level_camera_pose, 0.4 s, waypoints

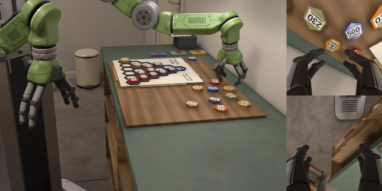R -239 407 818, 0 100 0, 59 0 81, 126, tips 18 -74 147, 18 74 147, -18 74 147, -18 -74 147. L 363 492 1307, 19 94 27, -80 -1 59, 52, tips 18 34 147, 18 -34 147, -18 -34 146, -18 34 146. Base. Camera 554, 1 40 92, 100 -2 0
R440602455500600500559500581126t500500500i500500500m500500500r500500500 L591623577519594527420499559052t500500500i500500500m500500500r500500500 B500500500

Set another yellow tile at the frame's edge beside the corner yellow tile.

L592625576520594528419500558052i500499500
